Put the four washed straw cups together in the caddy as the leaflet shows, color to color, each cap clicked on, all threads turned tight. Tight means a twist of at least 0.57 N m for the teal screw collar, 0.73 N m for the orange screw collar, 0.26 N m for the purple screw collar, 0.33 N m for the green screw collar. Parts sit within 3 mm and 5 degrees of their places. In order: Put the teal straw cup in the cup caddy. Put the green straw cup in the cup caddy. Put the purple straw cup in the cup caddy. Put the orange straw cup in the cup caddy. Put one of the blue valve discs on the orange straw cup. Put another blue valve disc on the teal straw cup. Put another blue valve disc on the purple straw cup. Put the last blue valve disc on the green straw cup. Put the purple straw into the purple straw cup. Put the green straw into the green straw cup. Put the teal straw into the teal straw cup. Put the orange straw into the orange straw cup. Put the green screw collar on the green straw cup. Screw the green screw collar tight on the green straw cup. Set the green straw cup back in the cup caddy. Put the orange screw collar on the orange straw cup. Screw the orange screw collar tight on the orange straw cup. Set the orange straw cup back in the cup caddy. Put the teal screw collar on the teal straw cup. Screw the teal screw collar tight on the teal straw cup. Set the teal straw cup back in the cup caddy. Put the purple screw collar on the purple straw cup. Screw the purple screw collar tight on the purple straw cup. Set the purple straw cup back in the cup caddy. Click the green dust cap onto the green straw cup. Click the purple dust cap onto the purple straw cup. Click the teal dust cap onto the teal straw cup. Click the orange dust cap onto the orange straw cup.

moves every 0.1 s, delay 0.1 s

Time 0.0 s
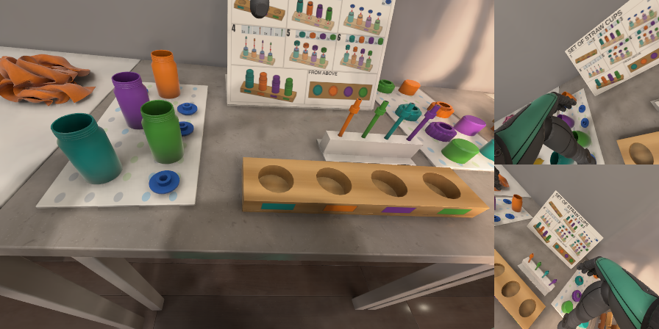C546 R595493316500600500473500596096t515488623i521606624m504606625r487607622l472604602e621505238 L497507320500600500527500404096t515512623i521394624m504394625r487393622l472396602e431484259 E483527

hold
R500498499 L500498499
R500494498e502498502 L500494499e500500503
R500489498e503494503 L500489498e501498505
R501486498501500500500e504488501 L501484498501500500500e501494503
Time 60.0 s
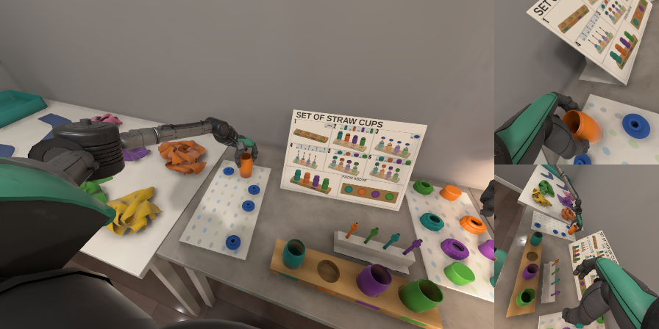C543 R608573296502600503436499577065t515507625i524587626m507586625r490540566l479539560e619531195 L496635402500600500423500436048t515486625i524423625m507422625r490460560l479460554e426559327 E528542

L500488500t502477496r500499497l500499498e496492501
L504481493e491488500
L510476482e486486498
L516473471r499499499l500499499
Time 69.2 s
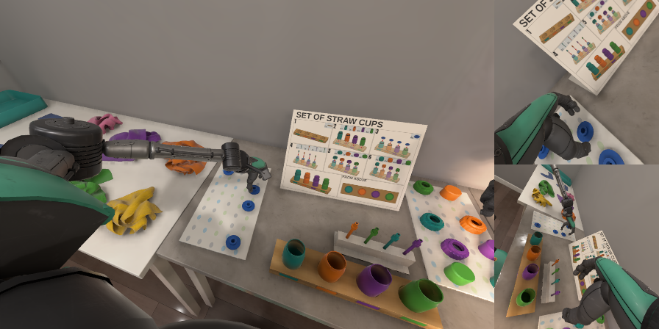C543 R608573296502600503436499577065t515507625i524587626m507586625r490540566l479539560e619531195 L504639378501600501442501419060t515491625i523416626m506415625r490459566l479461560e419556325 E528542

hold
hold
hold
hold
hold
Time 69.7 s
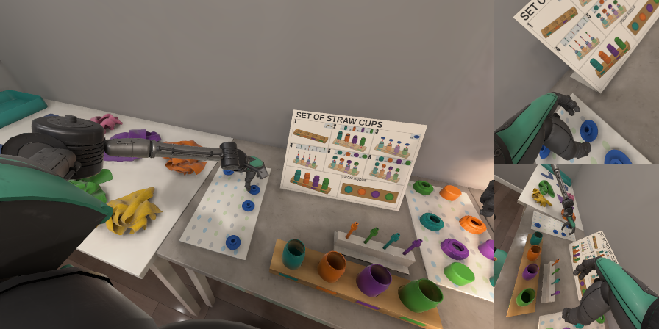C543 R608573296502600503436499577065t515507625i524587626m507586625r490540566l479539560e619531195 L504640379501600501443501418060t515491625i523416626m506415625r490459566l479461560e420556325 E528542

hold
L500505500t500499500m500501500
L500511500t500492500i500504500m500504500r500500499l500500499
L500516500t500498500i500501500m500501500r500501500
L500518500t500490499i500505500m500505499r500500499l500500498
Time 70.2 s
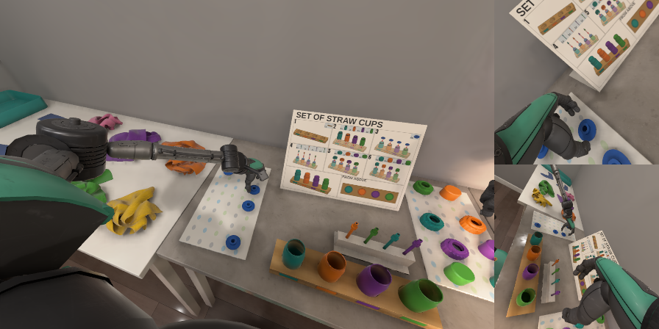C543 R608573296502600503436499577065t515507625i524587626m507586625r490540566l479539560e619531195 L504643380501600501443501418054t515487625i523418626m506417625r490460566l478461559e420557325 E528542

L500516500t500502500i501500500m499500500r500500501l501500500
L500512500m500499500
L500506500i500498500m500498501
Ll500500501
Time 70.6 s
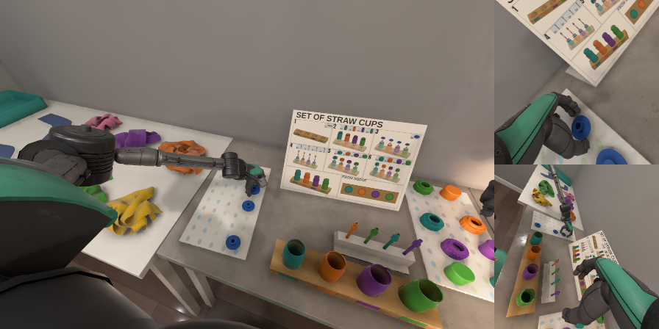C543 R608573296502600503436499577065t515507625i524587626m507586625r490540566l479539560e619531195 L504649380501600501442501418054t515487625i524418626m506417625r490460566l479461559e423560325 E528542

Lt500502500
hold
Lt500503500
hold
hold
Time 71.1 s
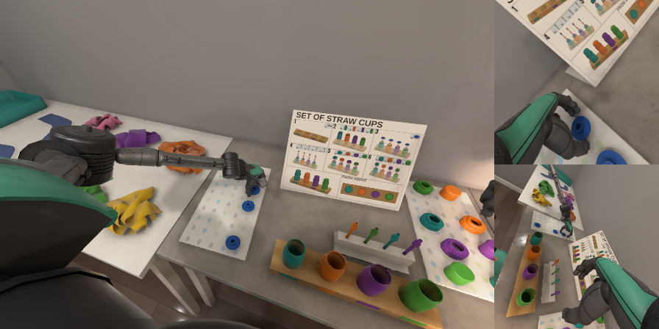C543 R608573296502600504436499577065t515507625i524587626m507586625r490540566l479539560e619531195 L504649380501600501443501418055t515488625i524418626m506417626r490460566l479461560e423560325 E528542

hold
hold
Lt500502500
Lt500501500
Lt500501499
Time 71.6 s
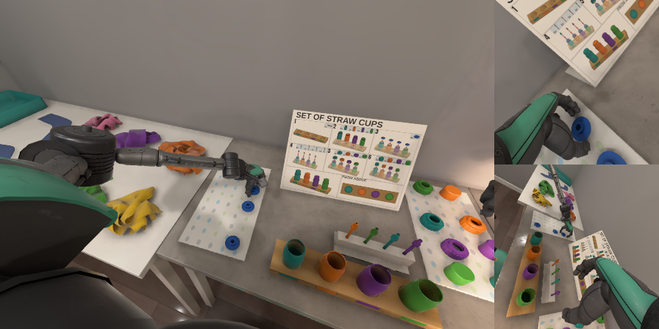C543 R608573296502600503436499577065t515507625i524587626m507586625r490540566l479539560e619531195 L504649380501600501443501418057t515489625i524418626m506417626r490460566l479461560e423560325 E528542

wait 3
Lt500499501m500501500
hold
hold
Lt500499500
Lt500499500
hold
Lt500499500
hold
hold
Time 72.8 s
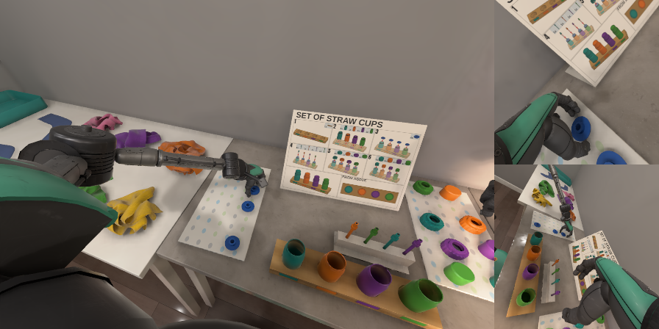C543 R608573296502600504436499577065t515507625i524587626m507586625r490540566l479539560e619531195 L504649380501600501442501418056t515489624i524418626m506418626r490460566l479461560e423560325 E528542

Lt500499500
hold
hold
Lt500498500
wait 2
L499501500
L498501499m500501500
Lt500495500i500505500m500505500
Lt500495500
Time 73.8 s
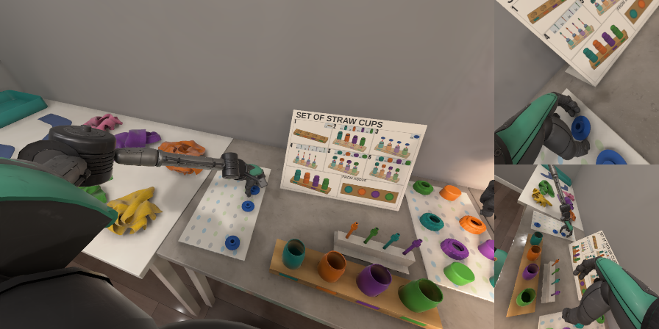C543 R608573296502600504436499577065t515507625i524587626m507586625r490540566l479539560e619531195 L503649379501600501443501418053t515487624i524418626m506419626r490460566l479461560e422560325 E528542

Li500505500m500506500
Lt500496500i500505500m500506500
Lt500496500i500505500m500506500
Lt500496500i500506500m500506500
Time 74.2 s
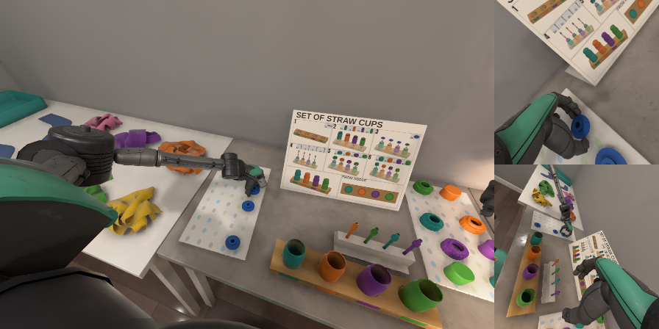C543 R608573296502600504436499577065t515507625i524587626m507586625r490540566l479539560e620531195 L503649379501600501442501418045t515485624i524424626m506425626r490460566l479461560e422560325 E528542

Lt500499500i500506500m500501500
L500501500i500506500
Lt500495500i500502500m500503499r500500499l500500499
Lt501490499i500503499m500505498r500500497l500500498
